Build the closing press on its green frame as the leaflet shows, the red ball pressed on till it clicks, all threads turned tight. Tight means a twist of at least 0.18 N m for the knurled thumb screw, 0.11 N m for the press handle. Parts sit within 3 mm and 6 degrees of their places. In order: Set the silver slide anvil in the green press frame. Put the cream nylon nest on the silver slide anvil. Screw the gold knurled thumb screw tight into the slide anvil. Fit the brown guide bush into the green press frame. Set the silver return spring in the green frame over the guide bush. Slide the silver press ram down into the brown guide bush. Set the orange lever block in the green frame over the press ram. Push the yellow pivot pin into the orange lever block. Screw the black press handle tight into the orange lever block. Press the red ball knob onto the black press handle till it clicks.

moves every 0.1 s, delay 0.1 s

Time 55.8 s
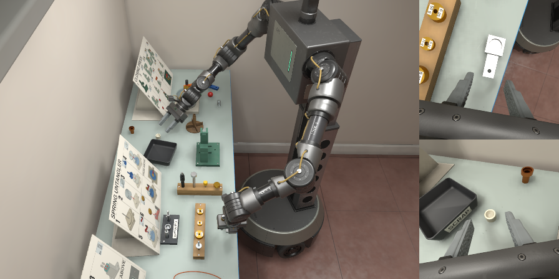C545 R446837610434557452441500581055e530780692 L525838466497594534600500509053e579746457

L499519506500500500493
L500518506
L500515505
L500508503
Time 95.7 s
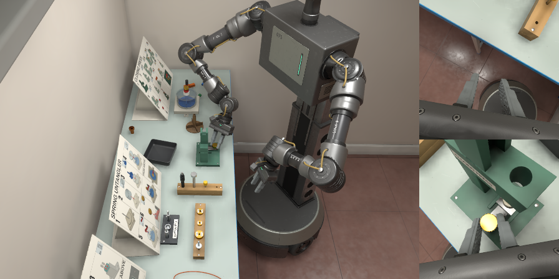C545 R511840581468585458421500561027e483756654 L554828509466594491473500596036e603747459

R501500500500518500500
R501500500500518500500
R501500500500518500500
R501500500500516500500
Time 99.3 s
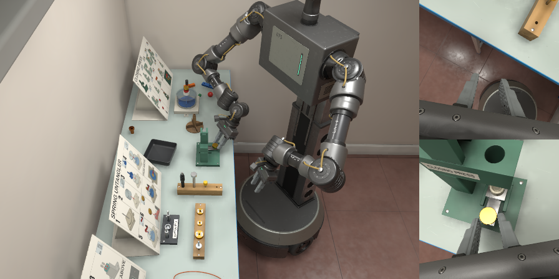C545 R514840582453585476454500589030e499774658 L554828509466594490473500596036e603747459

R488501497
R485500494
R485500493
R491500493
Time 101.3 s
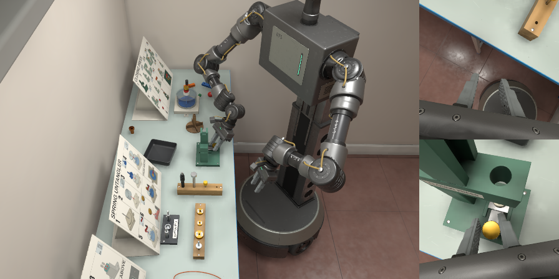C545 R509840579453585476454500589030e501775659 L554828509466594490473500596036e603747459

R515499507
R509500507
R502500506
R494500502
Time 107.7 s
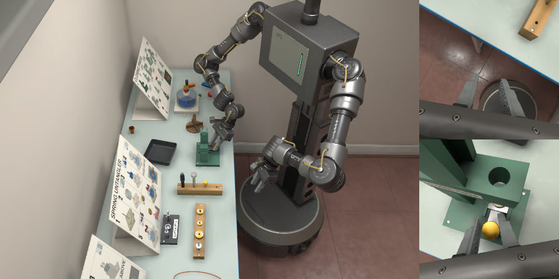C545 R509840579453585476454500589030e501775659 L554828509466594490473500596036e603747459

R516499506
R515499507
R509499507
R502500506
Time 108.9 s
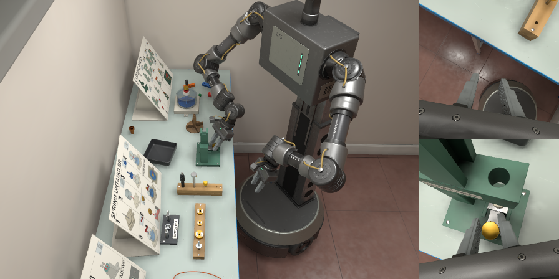C545 R509840579453585476454500589030e501775659 L554828509466594490473500596036e603747459

R511499503
hold
hold
hold
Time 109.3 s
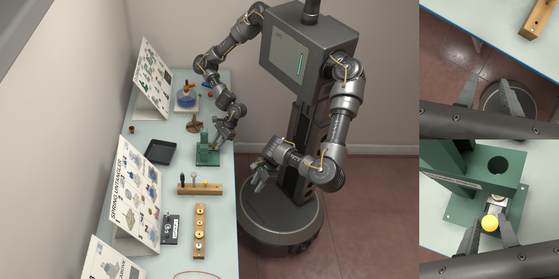C545 R511840580453585476454500589030e500775658 L554828509466594490473500596036e603747459

R507500502
R512500506
R510500507
R502500506
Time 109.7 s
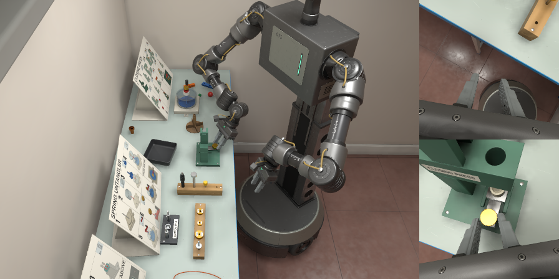C545 R514840582453585476454500589030e500775658 L554828509466594490473500596036e603747459

R493500501
R488500497
R484500494
R485500492
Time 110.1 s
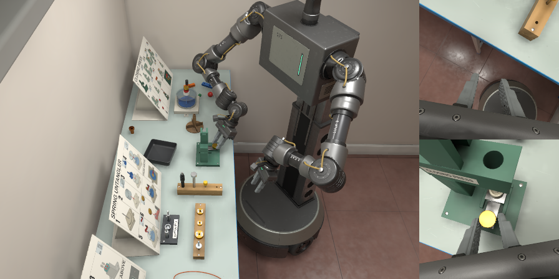C545 R512840581453585475454500589030e499774659 L554828509466594490473500596036e603747459

R491500493
R499500494
R507500499
R512500504
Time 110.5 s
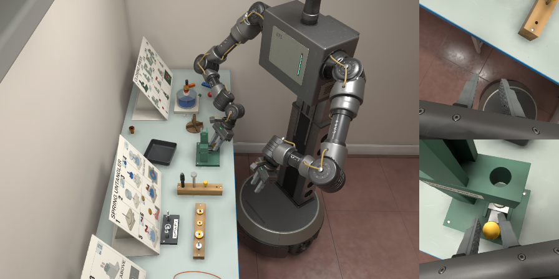C545 R509840579453585476454500589030e501776659 L554828509466594490473500596036e603747459

R515500506
R515499507e494495498
R510499507
R503500506
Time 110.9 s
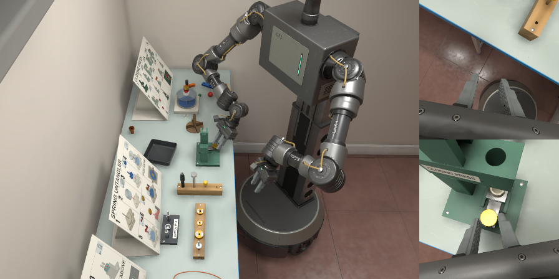C545 R514840582453585476454500589030e499774658 L554828509466594490473500596036e603747459

R493500502
R488500497
R484500493
R485501493
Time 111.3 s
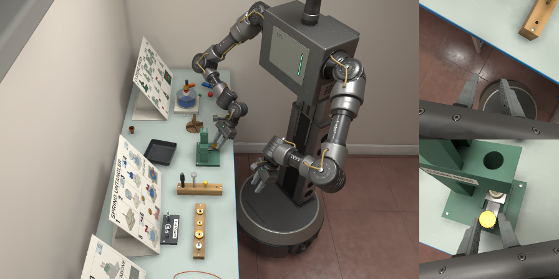C545 R512840581453585475454500589030e499774659 L554828509466594491473500596036e603747459

R491500493
R499500494
R507500498
R512500504
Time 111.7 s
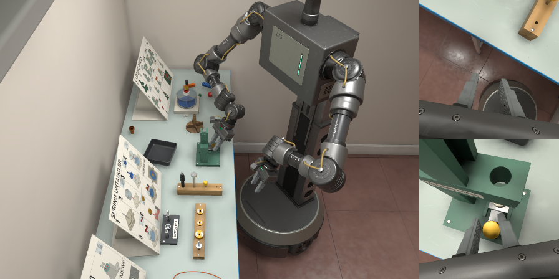C545 R509840579453585476454500589030e501776660 L554828509466594490473500596036e603747459

R516499506
R515499507
R509499507
R502500506
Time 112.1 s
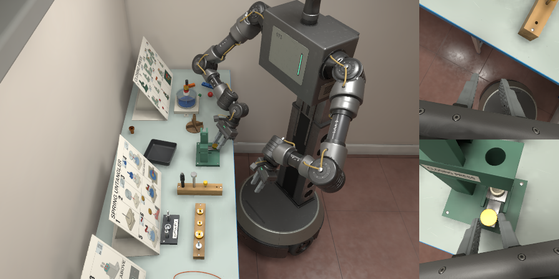C545 R514840582453585476454500589030e499774658 L554828509466594490473500596036e602747459

R494500502
R489501497
R485501494
R485501493
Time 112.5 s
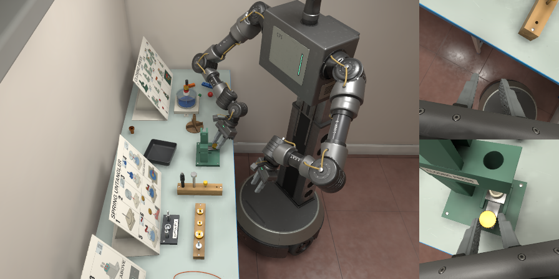C545 R512840581453585475454500589030e499774659 L554828509466594491473500596036e603747459

R491500493
R498500494
R506499498
R511499503
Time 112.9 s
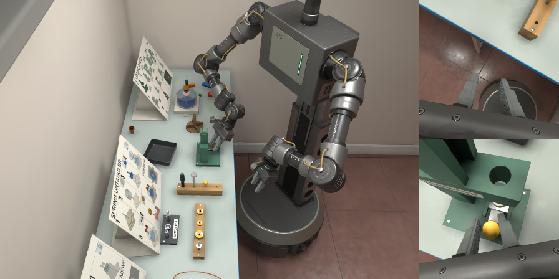C545 R509840579453585476454500589030e501775660 L554828509466594490473500596036e603747459

R515499506
R515499508
R510499508
R503500506
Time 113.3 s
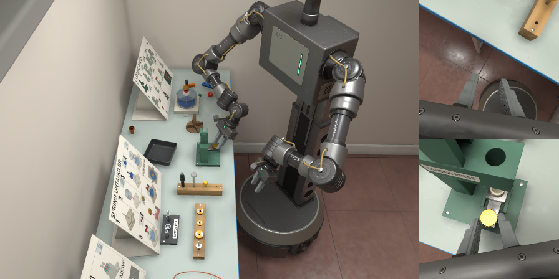C545 R514840582453585476454500589030e499774658 L554828509466594490473500596036e603747459

R494501501
R488501496
R484500493
R485500492
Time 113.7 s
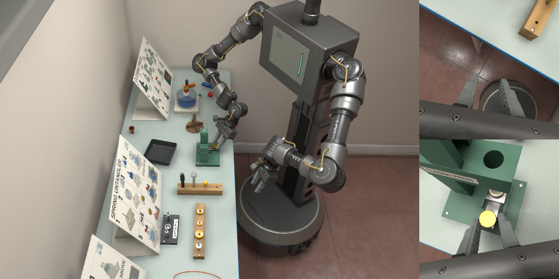C545 R512840581453585475454500589030e499774659 L554828509466594490473500596036e603747459

R490500493
R498500494
R507499498
R512499504
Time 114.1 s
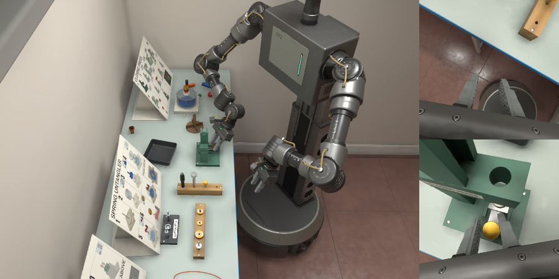C545 R509840579453585476454500589030e501776660 L554828509466594490473500596036e603747459

R516499507
R516500508
R510500507
R502500506
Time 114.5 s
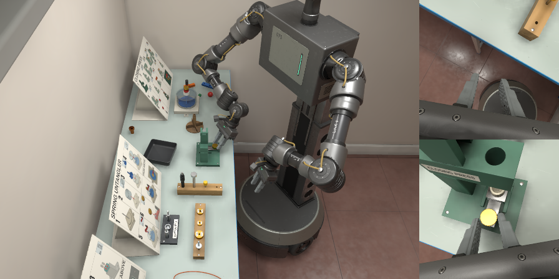C545 R514840582453585476454500589030e499774658 L554828509466594490473500596036e603747459

R494500502
R488500497
R484500493
R484500492
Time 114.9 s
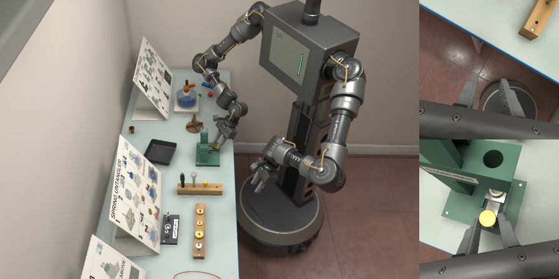C545 R512840582453585475454500589030e499774659 L554828509466594490473500596036e603747459

R490500492
R497500494
R506500498
R512500504
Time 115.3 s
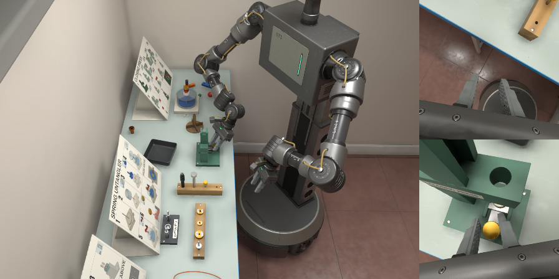C545 R509840579453585476454500589030e501776660 L554828509466594490473500596036e603747459

R516499507
R515499507
R506499503
R495500499
